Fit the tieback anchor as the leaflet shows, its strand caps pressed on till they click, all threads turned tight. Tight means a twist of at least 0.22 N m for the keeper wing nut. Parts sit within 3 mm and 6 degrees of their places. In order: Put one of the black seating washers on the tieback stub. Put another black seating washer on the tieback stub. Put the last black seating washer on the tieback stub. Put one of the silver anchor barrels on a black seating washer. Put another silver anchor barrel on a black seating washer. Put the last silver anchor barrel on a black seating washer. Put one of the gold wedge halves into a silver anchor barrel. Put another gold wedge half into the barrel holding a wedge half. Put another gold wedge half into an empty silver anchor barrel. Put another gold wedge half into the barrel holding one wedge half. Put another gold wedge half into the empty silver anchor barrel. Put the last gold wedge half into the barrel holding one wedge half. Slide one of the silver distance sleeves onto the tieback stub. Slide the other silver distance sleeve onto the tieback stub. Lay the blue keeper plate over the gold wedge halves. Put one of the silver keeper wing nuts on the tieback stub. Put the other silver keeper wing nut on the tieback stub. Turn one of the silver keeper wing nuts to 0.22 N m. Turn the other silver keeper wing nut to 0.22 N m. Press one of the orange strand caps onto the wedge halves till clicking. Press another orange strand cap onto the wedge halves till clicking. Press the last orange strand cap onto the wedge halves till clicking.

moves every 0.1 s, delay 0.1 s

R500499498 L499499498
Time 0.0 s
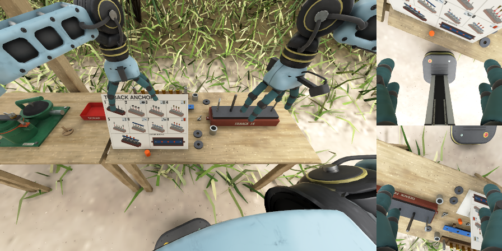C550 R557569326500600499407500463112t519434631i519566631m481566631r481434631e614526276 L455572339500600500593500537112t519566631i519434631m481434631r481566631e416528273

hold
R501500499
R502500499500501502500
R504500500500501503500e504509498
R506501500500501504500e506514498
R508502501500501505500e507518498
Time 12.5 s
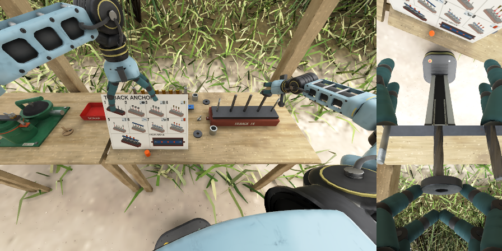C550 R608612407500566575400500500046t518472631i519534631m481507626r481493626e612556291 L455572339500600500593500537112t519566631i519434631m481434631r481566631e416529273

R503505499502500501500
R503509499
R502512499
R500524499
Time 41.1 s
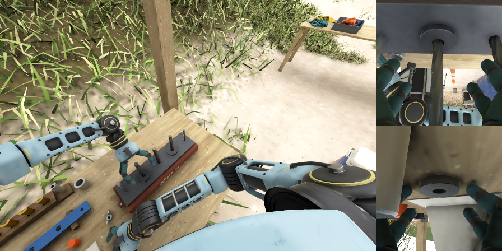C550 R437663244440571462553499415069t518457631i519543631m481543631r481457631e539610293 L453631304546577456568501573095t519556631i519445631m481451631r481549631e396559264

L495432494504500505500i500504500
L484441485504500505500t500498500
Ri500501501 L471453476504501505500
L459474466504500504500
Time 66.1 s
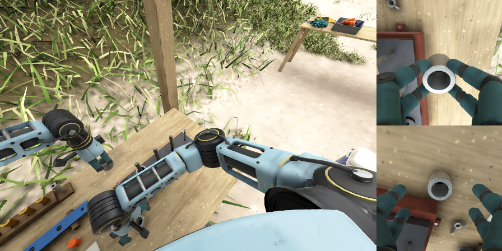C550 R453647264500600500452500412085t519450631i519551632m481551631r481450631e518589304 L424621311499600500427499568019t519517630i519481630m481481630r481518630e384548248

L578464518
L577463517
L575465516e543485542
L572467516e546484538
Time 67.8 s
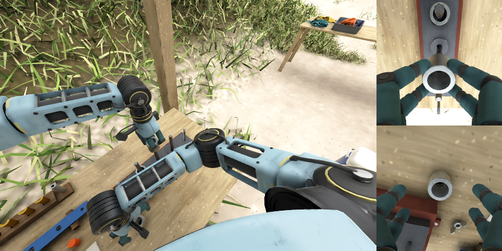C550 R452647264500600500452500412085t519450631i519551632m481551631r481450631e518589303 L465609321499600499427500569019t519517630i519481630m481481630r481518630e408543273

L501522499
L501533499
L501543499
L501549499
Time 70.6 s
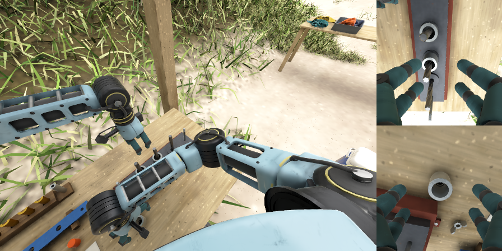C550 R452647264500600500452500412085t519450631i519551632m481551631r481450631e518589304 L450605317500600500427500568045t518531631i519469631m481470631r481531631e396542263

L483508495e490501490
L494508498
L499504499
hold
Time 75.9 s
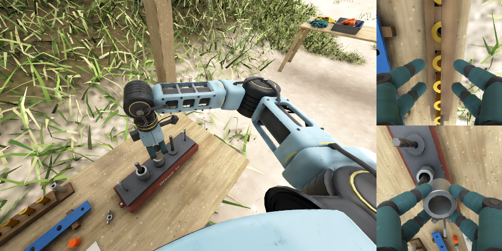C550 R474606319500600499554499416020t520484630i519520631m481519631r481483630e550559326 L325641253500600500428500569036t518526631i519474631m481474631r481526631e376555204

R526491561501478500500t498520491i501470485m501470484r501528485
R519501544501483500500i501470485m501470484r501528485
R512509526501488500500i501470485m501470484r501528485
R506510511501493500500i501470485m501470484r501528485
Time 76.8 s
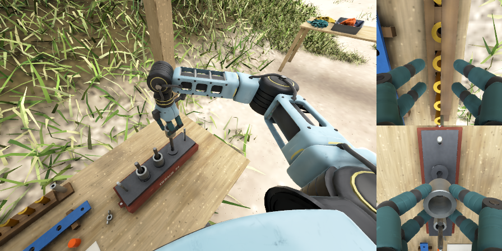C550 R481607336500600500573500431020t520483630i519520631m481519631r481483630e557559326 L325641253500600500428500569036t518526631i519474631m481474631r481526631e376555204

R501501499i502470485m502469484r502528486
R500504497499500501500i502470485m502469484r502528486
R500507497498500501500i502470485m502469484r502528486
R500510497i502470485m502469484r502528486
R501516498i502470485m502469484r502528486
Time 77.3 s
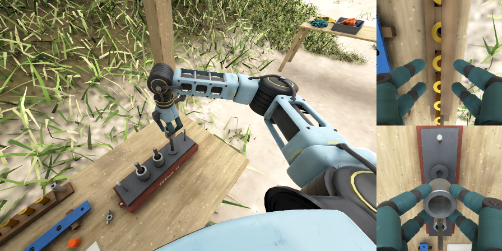C550 R480609336499600499573500431020t520483630i519520631m481519631r481483630e557560326 L325641253500600500428500569036t518526631i519474631m481474631r481526631e376555204

R501527499i502470485m502469484r502528486
R501538499500500501500i502470485m502469484r502528486
R502547500i502470485m502469484r502528486
R502549499i502470485m502469484r502528486
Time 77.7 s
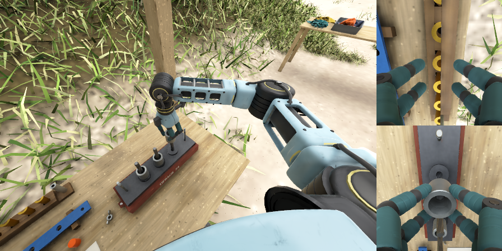C550 R480619336499600498573499431020t520483630i519520631m481519631r481483630e557565325 L325641253500600500428500569036t518526631i519474631m481474631r481526631e376555204

R502545499i502470485m502469484r502528486
R502537499t498520492i502470485m502469484r502528486
R501528499i502470485m502469484r502528486
R501518499i502470485m502469484r502528486
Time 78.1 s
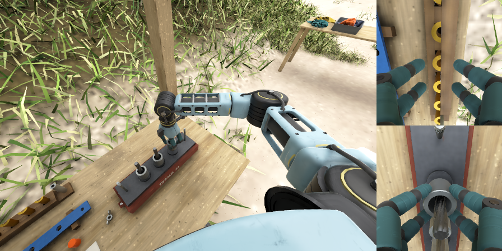C550 R480635336499600498573499431020t520483630i519520631m481519631r481483630e556571324 L325641253500600500428500569036t518526631i519474631m481474631r481526631e376555204

Ri502470485m502469484r502528486
Ri502470485m502469484r502528486
Ri502470485m502469484r502528486
Ri502470485m502469484r502528486
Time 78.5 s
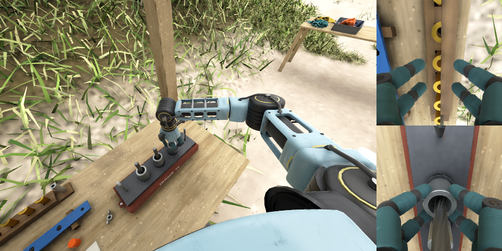C550 R480638336499600498573500431021t520483631i519520631m481519631r481483630e556572324 L325641253500600500428500569036t518526631i519474631m481474631r481526631e376555204

Ri502470485m502469484r502528486
Ri502470485m502469484r502528486
Ri502470485m502469484r502528486
R502499499t499510496i501484494m501483493r501515494
Rt500501500i500499500m500501500r500500499
R501498499t500498500i500502500m500502500r500498500
Rt500496500i500504500m500504500r500496500
R501489499t499489500i500510500m500509500r500490500
R502474499t499487500i500511499m500511500r500488500
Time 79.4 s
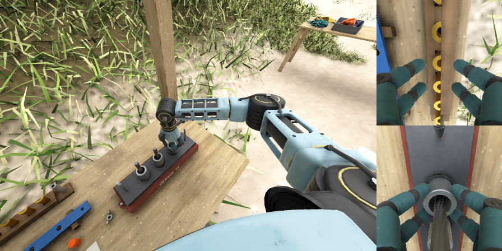C550 R480638336499600498573500431029t520479631i519524631m481523631r481479631e556572324 L325641253500600500428500569036t518526631i519474631m481474631r481526631e376555204

R502456499t499492500i500507499m500507500r500492500 L501499499
R502441500i500501500m500503500
R509437498
R522442494t500501500
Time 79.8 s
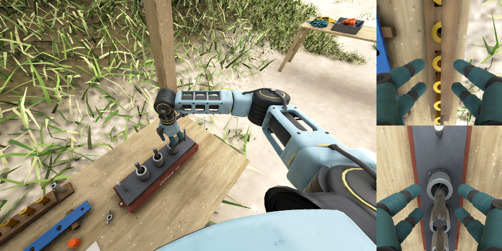C550 R480623336498600499573500431046t519469631i519532631m481531631r481470631e558565325 L325641253500600500428500569036t518526631i519474631m481474631r481526631e376555204

R540454490500500499500
R556468487
R567478485
R571483484500500499500
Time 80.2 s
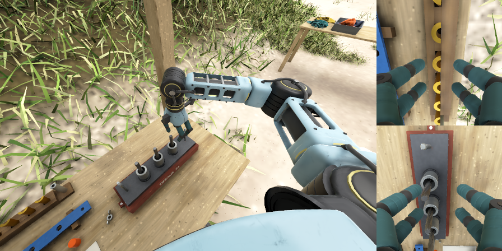C550 R494608333498600500573501431045t519470631i519531631m481531631r481470631e574560323 L325641253500600500428500569036t518526631i519474631m481474631r481526631e376555204

R569487483
R563491484
R549499488
R532508492499500498500
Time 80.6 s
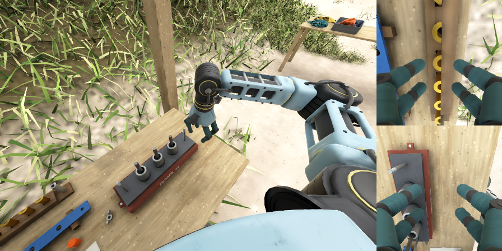C550 R515604328498600501573501431044t519470631i519531631m481531631r481470631e593557314 L325641253500600500428500569036t518526631i519474631m481474631r481526631e375555205

R517513496
hold
hold
hold
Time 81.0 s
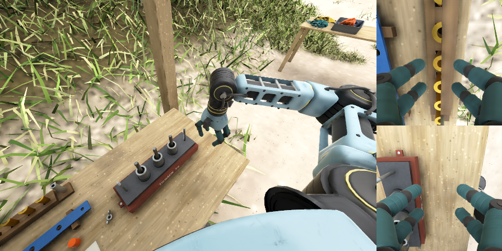C550 R521607327500600500573500431044t519470631i519531631m481531631r481470631e596558311 L325641253500600500428500569036t518526631i519474631m481474631r481526631e375555205

hold
hold
hold
L500508500t500496500i500505500m500505500r500495500
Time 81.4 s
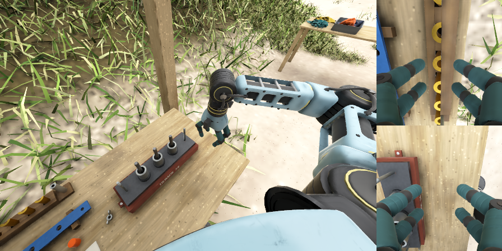C550 R521607327500600500573500431044t519470631i519531631m481531631r481470631e596558312 L325641253500600500428500569036t518526631i519474631m481474631r481526631e375555205

L499516500
L500523500t500496500i500505500m500505500r500495500
L500525500t500496500i500505500m500505500r500495500
L501521499t500496500i500505500m500505500r500495500
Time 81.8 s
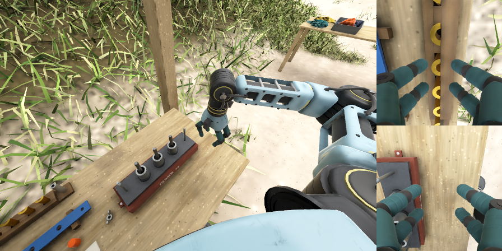C550 R521607327500600500573499431044t519470631i519531631m481531631r481470631e596558311 L324647253500600500428501569027t518522631i519479631m481479631r481521631e375557209

L502515499t500496500i500505500m500505500r500495500
L502508499t500496500i500505500m500505500r500495500
Lt500496500i500505500m500505500r500495500
Lt500496500i500505500m500505500r500495500
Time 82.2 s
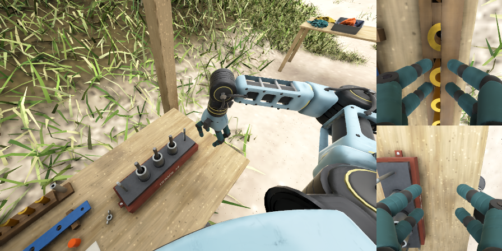C550 R521607327500600500573500431044t519470631i519531631m481531631r481470631e596558311 L324652253500600500428500569016t518517631i519485631m481485631r481515631e375559210

Lt500496500i500505500m500505500r500495500
Lt500496500i500505500m500505500r500495500
Lt500496500i500505500m500505500r500495500
Lt500496500i500505500m500505500r500495500
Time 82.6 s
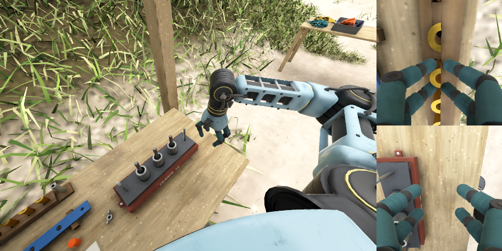C550 R521607327500600500573499431044t519470631i519531631m481531631r481470631e596558311 L324652253500600500428500569005t518512631i519490631m481490631r481510631e375559210

Lt500496500i500505500m500505500r500495500
Lt500495500
Lt500499499i500503498m500504498r500496498
Lt500497498i500507496m500507496r500493496
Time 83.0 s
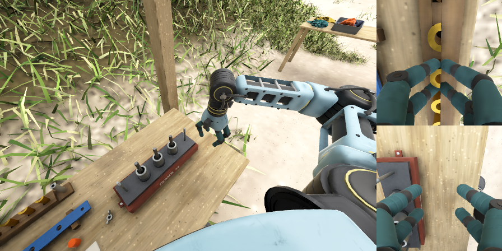C550 R521607327500600500573499431044t519470631i519531631m481531631r481470631e596558311 L324652253500600500428500569000t518508631i519493632m481493632r481507632e375559210

hold
L501497500t500495499i500507498m500508497r500492497
L501493500
L501481500i500507498
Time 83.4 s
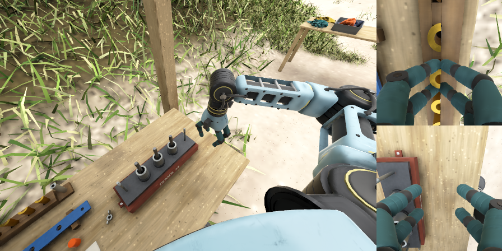C550 R521607327500600500573499431044t519470631i519531631m481531631r481470631e596558311 L324652253500600500428500569000t518508631i519494631m481494631r481506631e375558210

L501468500i500507497
L503456500500504500500i500508497m500508497r500491497
L508451502500507500500
L526457511500512500500r500491496
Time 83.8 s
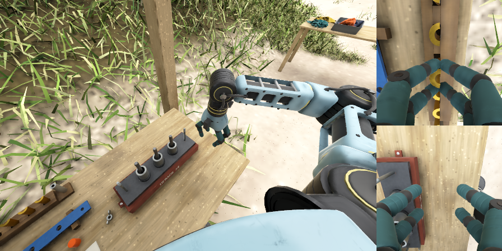C550 R521607327500600500573499431044t519470631i519531631m481531631r481470631e596558311 L324641253500600500429500571000t518508631i519494632m481493632r481506632e376555204

L547467523500516500500i500508496m500509496
L562475532500518500500t500495498
L569480535500519500500
L572483536500519499500
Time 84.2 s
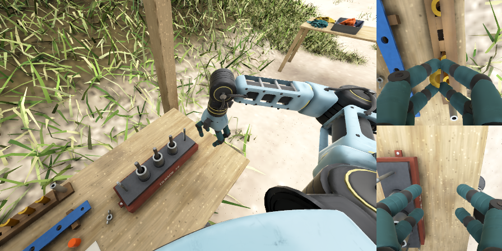C550 R521607327500600500573499431044t519470631i519531631m481531631r481470631e596558312 L339630261499600500443499582000t518508631i519495631m481493632r481506632e377554197

L573484536500520499500
L573484536500520499500
L572484536500520499500
Re500500501 L573484535500520498500e495493530
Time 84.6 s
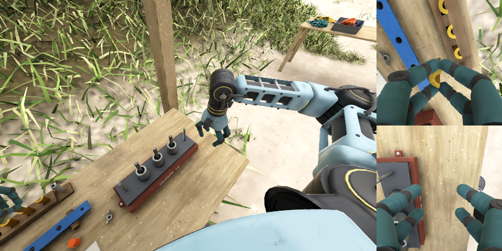C550 R521607327500600500573499431044t519470631i519531631m481531631r481470631e596558312 L363625274499600500463499593000t518508631i519495631m481493632r481506632e376553201

L573485536500520498500
L573484535500519499500
L573484535500519499500
L573485535500519499500
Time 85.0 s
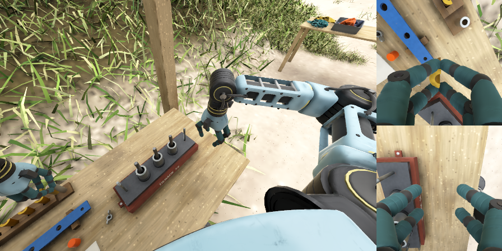C550 R521607327500600500573499431044t519470631i519531631m481531631r481470631e596558311 L386619286499600500485500599000t518508631i519495631m481493632r481506632e375550214

L573485536500520499500
L573485535500520499500e511487561
L573484535500520499500e518486565
L573484535500519499500
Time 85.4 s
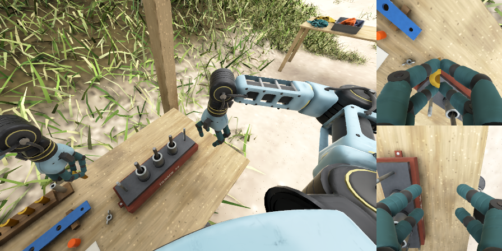C550 R521607327500600500573499431044t519470631i519531631m481531631r481470631e596558311 L410614299499600500508500600000t518508631i519495631m481493632r481506632e377546234

L573484535500519499500
L573485535500520499500
L573485535500520499500
L573485535500520499500
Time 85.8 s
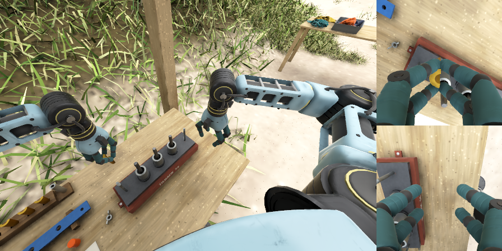C550 R521607327500600500573499431044t519470631i519531631m481531631r481470631e596558311 L434609311499600500530501595000t518508631i519495631m481493632r481506632e388543255

L573485535500519499500
L573485535501519498500e557495548
L570485532501518498500
L550489522501514499500
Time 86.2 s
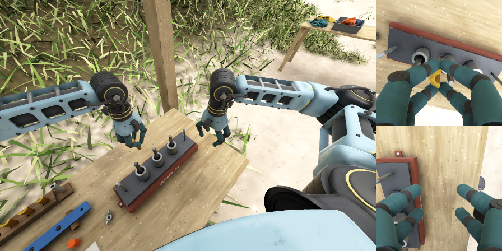C550 R521607327500600500573499431044t519470631i519531631m481531631r481470631e596558311 L457604323499600499550501587000t518508631i519495631m481493632r481506632e406541271

hold
L510498502
hold
hold
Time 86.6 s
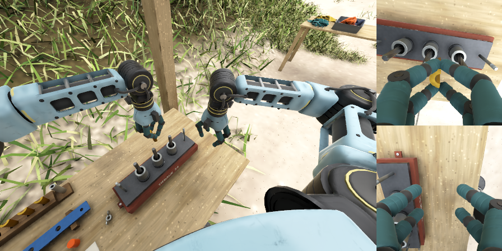C550 R521607326500600500573500431044t519470631i519531631m481531631r481470631e595558311 L467602328499600500558500581000t518508631i519495631m481493632r481506632e412541274

L500500499
L511498505500503499500
L530495515500508500500
L538498518500511500500
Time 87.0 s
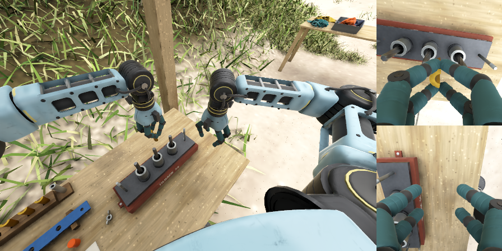C550 R521607327500600500573500431044t519470631i519531631m481531631r481470631e596558311 L469602329500600500560500580000t518508631i519495631m481493632r481506632e416541276

L532507514500510500500
L518512507501507500500
hold
L500504499
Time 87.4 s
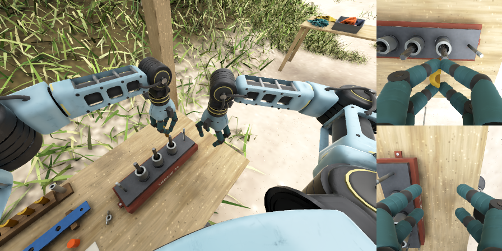C550 R521607326500600499573500431044t519470631i519531631m481531631r481470631e595558311 L478604334500600500568501574000t518508631i519495631m481493632r481506632e424543280

hold
hold
hold
hold
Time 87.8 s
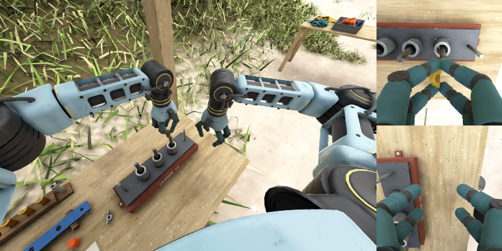C550 R521607326500600500573500431044t519470631i519531631m481531631r481470631e596558311 L479604334500600500568500573000t518508631i519495631m481493632r481506632e424544280

hold
L498499498
L497499497
hold
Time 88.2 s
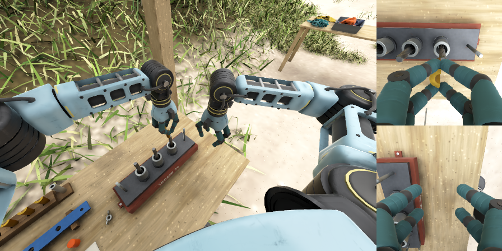C550 R521607326500600499573500431044t519470631i519531631m481531631r481470631e595558311 L478604334500600500568500573000t518508631i519495631m481493632r481506632e424544280

hold
hold
L500513499499500500500
L500527500499499500500
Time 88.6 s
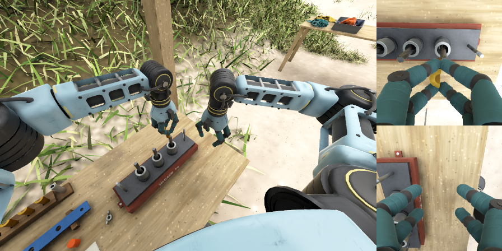C550 R521607326500600500573500431044t519470631i519531631m481531631r481470631e595558311 L478605334500600500568500573000t518508631i519495631m481493632r481506632e424544280

L500540501
L501544502
L501543501500500501500
L501539500
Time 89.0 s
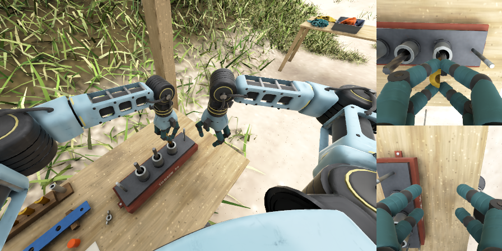C550 R521607326500600500573500431044t519470631i519531631m481531631r481470631e595558311 L479620335499600499568501574000t518508631i519495631m481493632r481506632e426551281

L501534499500500500500
L500529499
L500525500
L500521499
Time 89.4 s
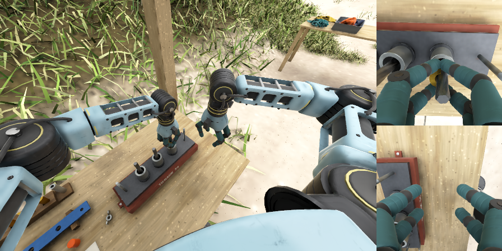C550 R521607326500600500573500431044t519470631i519531631m481531631r481470631e595558311 L479631335499600498567502574000t518508631i519495631m481493632r481506632e428557281

L500513499
L500506499
hold
hold
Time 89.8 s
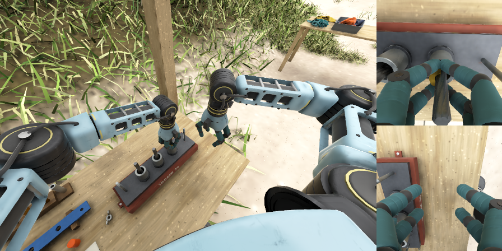C550 R521607327500600500573500431044t519470631i519531631m481531631r481470631e595558311 L479634335499600499567501574000t518507631i519495631m481493632r481505631e429559281

hold
Lt500496498i500506497m500507497r500494497
Lt500499499i500502499m500502499r500498499
Lt500501500i500499500m500499500r500501500
L499496499t500503500i500497500m500497500r500503500
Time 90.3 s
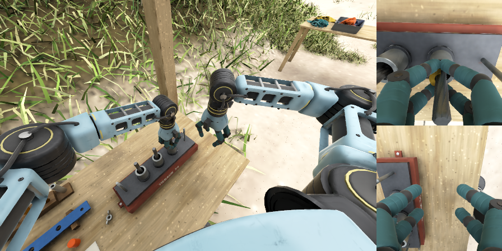C550 R521607327500600500573500431044t519470631i519531631m481531631r481470631e595558311 L479634335500600499568501574000t518508631i519494631m481493632r481506631e429559281

L499480498t500505500i500495500m500495500r500505500
L499460498t500515500i500481499m500483499r500517500
L499440498500502500500t500516500i500477499m500479499r500518500
L497432497500505500500i500485499m500486499
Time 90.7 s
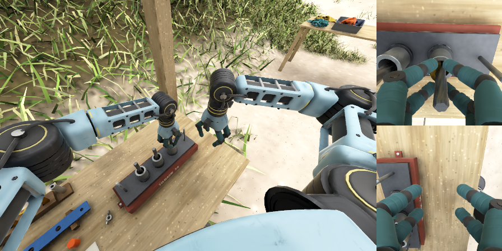C550 R521607326500600499573500431044t519470631i519531631m481531631r481470631e595558311 L479626335499600499568501574019t518518631i519483631m481483632r481516632e427553281

L479447490500512500500i500494500m500494500
L459470481500518500500
L441493474500523500500i500501500m500501500
L431508470499525500500
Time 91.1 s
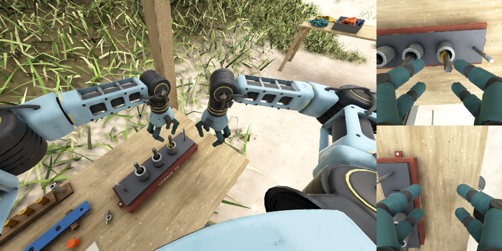C550 R521607326500600499573500431044t519470631i519531631m481531631r481470631e595558311 L471610332499600500578501563037t518526631i519473631m481473631r481526632e414546277

L427516468499525500500
L427519467499525500500e445503460
Re501498500 L428519468499525500500
L428519468499525500500
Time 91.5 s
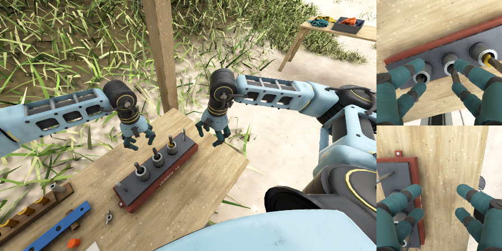C550 R521607327500600499573500431044t519470631i519531631m481531631r481470631e596557311 L448615322500600500592500538037t518527631i519474631m481474631r481526632e395547263

L428519468499525500500
L427520467499524500500
L427519467499524501500
L428519468500524501500
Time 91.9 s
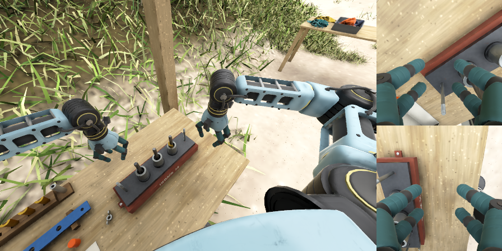C550 R521607327500600499573500431044t519470631i519531631m481531631r481470631e596557311 L423622312500600500600500510037t518527631i519474631m481474631r481526632e382550246

L429518468500525501500
L429519469500525500500
L429518469499525500500
L429519469500525501500
